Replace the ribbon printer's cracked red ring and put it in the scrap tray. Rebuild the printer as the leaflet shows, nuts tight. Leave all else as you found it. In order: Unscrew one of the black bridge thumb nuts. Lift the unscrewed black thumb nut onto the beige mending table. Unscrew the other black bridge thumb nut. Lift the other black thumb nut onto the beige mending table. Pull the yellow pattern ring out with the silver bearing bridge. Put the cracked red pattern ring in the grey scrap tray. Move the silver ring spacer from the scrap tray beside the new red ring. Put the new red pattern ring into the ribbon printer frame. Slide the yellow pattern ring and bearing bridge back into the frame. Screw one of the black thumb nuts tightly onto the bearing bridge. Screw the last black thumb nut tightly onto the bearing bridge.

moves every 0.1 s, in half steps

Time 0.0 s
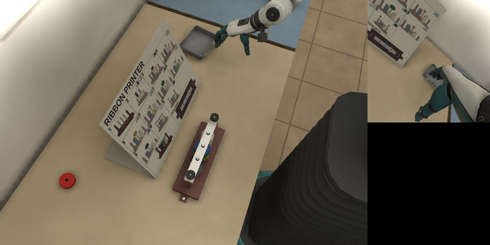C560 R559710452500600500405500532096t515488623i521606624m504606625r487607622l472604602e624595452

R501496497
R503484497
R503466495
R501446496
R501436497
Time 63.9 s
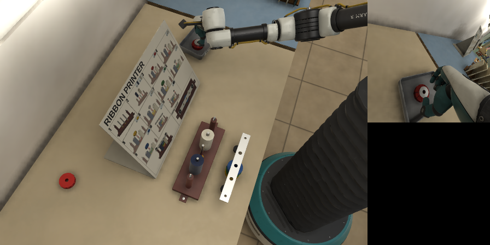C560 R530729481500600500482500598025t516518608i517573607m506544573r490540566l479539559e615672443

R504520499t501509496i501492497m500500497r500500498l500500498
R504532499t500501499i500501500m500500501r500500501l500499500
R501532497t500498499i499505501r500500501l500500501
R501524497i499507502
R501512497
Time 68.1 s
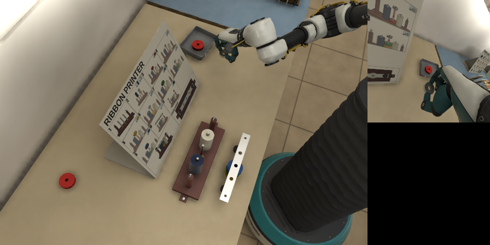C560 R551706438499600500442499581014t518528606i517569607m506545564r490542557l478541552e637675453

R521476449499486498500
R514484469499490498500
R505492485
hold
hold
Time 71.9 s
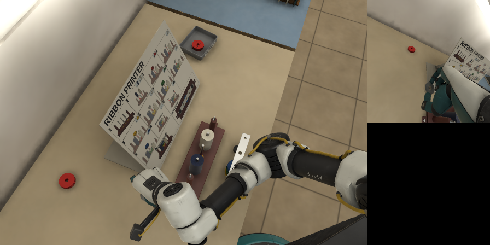C560 R488704310500600500432500574014t517528606i517569607m506545564r490542557l478541552e573679333

B525519503
B520515502
B515511501
B510507501
B505503500
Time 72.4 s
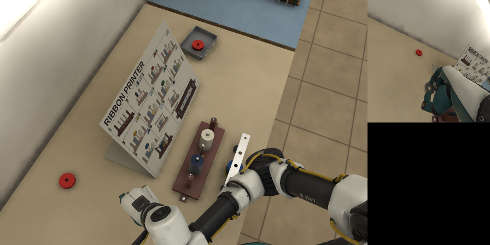C560 R483704299500600500432500573014t517528606i517569607m506545564r490542557l478541552e567679321

hold
hold
hold
hold
hold
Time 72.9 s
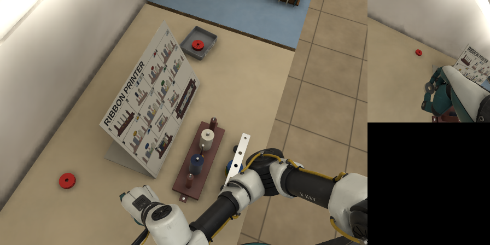C560 R483704300500600500432500573014t517528606i517569607m506545564r490542557l478541552e567679321

hold
hold
hold
R483494507500498500500
R464490518500496500500
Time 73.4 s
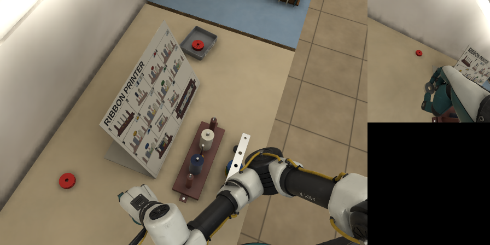C560 R481704301500600500431500573014t517528606i517569607m506545564r490542557l478541552e566679321

R442486528500494500500
R428486537500492500500
R417484543500490500500
R412482546501490502500
R408480547501490502500
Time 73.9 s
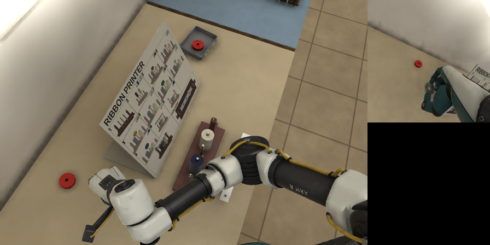C560 R461701311501600500426501567014t517528606i517569607m506545564r490542557l478541552e555670325

R406480548501490502500
R407480550501490502500
R408480549501490502500
R410480547501490502500
R410480547501490502500
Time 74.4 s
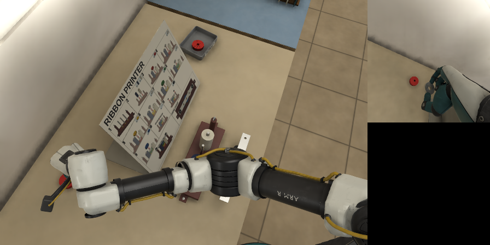C560 R437696324501600499420501560014t517528606i517569607m506545564r490542557l478541552e538665315

R419482542503490501500
R432484536503492503500
R449488526503494503500
R466490519501496502500
R483492507
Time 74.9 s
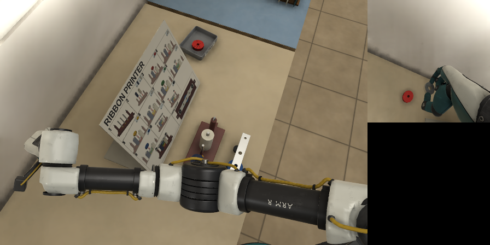C560 R422694332501600499417501556014t517528606i517569607m506545564r490542557l478541552e523653303

R496494501
Rt501503500
R504496499503500501500
hold
hold
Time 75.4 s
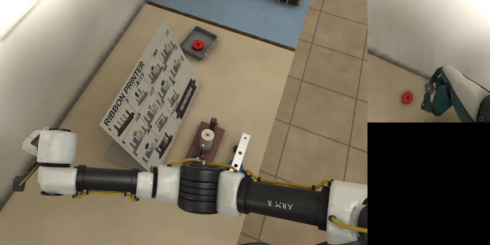C560 R422694332500600500417500556014t517528606i517569607m506545564r490542557l478541552e522652302

R506498498
R506508498e498510501
R504524499e496524501
R504540499e496540499
R504548499e496546499
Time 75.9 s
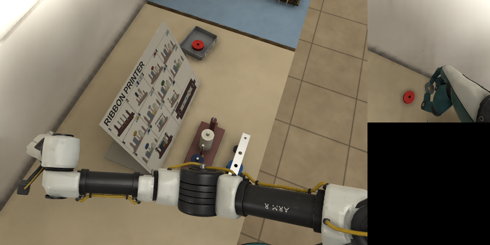C560 R422701332500600500417500556014t517528606i517569607m506545564r490542557l478541552e522657302

R504546499e498546501
R504540499e496542501
R504534499e496540501
R504532499e497540503
R504534499e497542503
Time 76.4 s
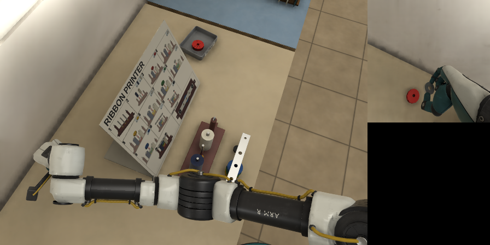C560 R422713332500600500417500556014t517528606i517569607m506545564r490542557l478541552e522669302

R506538498e497544503
R506534498e497542503
R504532499e497540503
R504532499e495542504
R504534499e497544505
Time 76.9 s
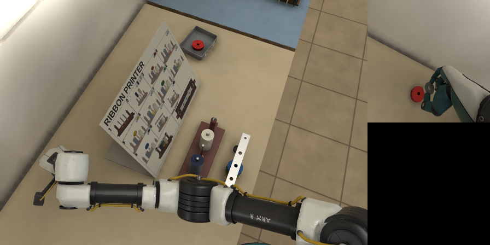C560 R422723332500600500417500556014t517528606i517569607m506545564r490542557l478541552e522681303

R504534499e498544507
R504528499e496542508
R504514499e497534509
R504500499
hold
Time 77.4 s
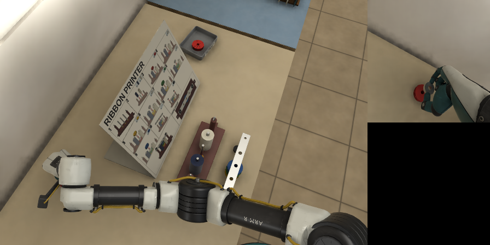C560 R422728332500600500417500556014t517528606i517569607m506545564r490542557l478541552e522691306

hold
hold
hold
R506516500
R509534501
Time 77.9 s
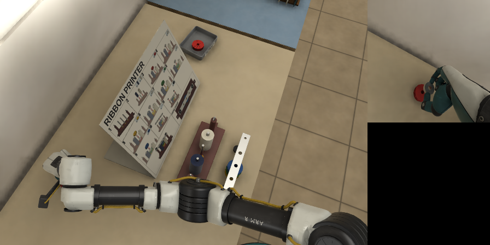C560 R422730332500600500417500556014t517528606i517569607m506545564r490542557l478541552e522691306

R509540501
R507534502
R506524500
R506518498
R504508499
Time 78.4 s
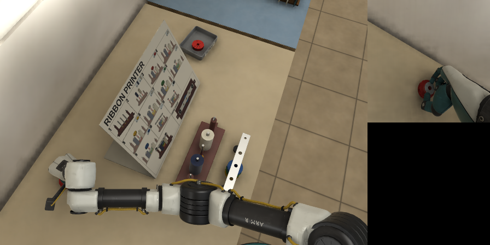C560 R423738333500600500417500556014t517528606i517569607m506545564r490542557l478541552e524693305

hold
R504498499
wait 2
Rt500502500i500498500
Rt500500501i500499500
Rt500498500i500502500
R504496499t499495501i499504500
R504478499t499495501i499505500
R504458499
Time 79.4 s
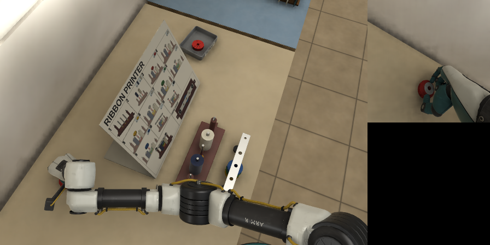C560 R423736333500600500417500556021t516523607i517573607m506545564r490542557l478541552e523693305

R504446501t500497499i500501500m500499503r500500502l500500502
R504454499t500497499m500499505r500500504l501498503
R504470499m500499507r500499503l501498503
Rm500500506r500500502l501499503
Rm500500504r500500502l500499503
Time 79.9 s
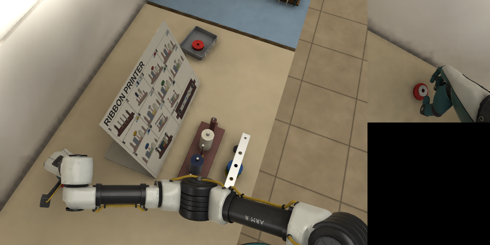C560 R423729333500600500417500556023t517520607i517574607m506544572r490541561l479539556e523691307

Rm500500503r500500502l500500502
Rr500500502l500500502
Rr500500502
Rr500500502l501500502
R506494500
Rr500499501
Rr500499501
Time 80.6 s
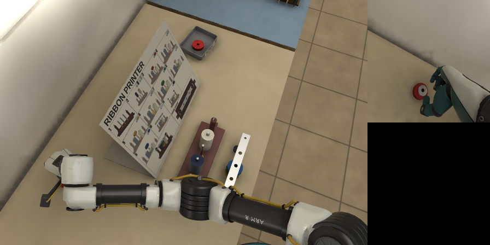C560 R423729333500600500417500556023t517520606i517574607m506544574r490541565l479539560e524691307

hold
R504496499
hold
Rt500499501i500501502
Rt501496508i499507510m500500510r500499504
Rt501486515i501518516m499511531r500500522l502496510
Rt500475515i502523514m498540546r497524548l499507535
Rt499474508i505522506m498553538r497557550l495538547
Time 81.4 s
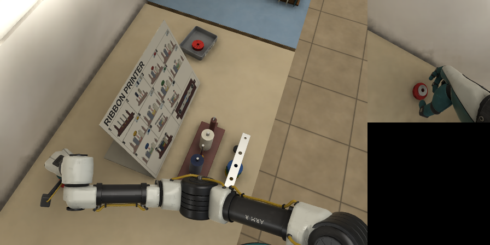C560 R423729333500600500417500556053t517506622i517593624m505555608r490541593l481535575e524691307

Rt499482502i502512501m499548518r497559530l490564530
Rt498492499i503505499m500527503r501537508l494552508
Rm500512499r501518498l499528495
Ri501501500r501509498l501509496
R504498499t500511501i500491500m500489500r500493498l501493503
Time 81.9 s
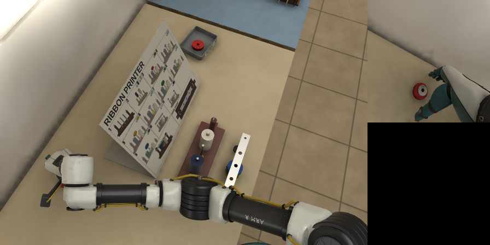C560 R423729333500600500417500556096t515488623i521602625m504605625r488604622l473600604e524691307

R502502499t500515501i500490500l500489505
R501506497t500514501i500489500m500488500r500489500l499494503
R499508498t500508500r500495500l499498501
R499508498t500505500r500493500l500498500
R499506498t500504500i500498500m500497500r500497500
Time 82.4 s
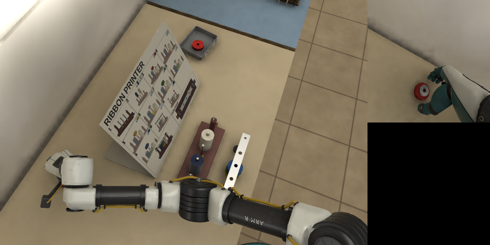C560 R423731333500600500417500556070t515505624i521590626m504591625r488590621l472589609e523692306

R499506496i500496500m500495500r500496500l500499500
R501508496
R501510497t500503500i501500500m500499500
R504512499t499500500i500499500m500499500
R504510499t500503500m500499500
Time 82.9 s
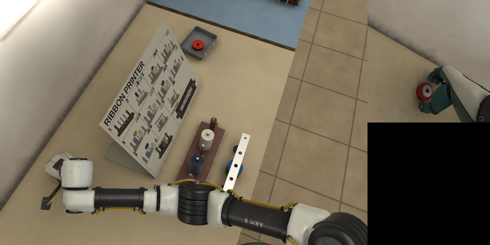C560 R422735332500600500417500556063t515509624i521587626m504587625r488586621l472588609e522692304

R504510499t500499500m500499500
R504506499
hold
hold
hold
Rt500505500i500496500m500495500r500495500l500495500
